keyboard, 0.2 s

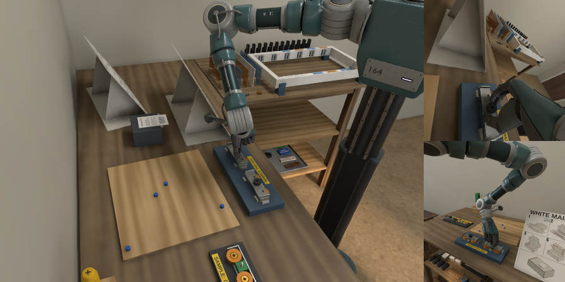R 122 689 865, 1 100 0, 30 0 95, 29, tips 15 25 124, 24 69 125, 6 69 125, -10 40 63, -22 40 56. Base. Camera 754, 3 60 80, 100 -4 0

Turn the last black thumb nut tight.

> q21 ring 0 0 1 little 0 0 2
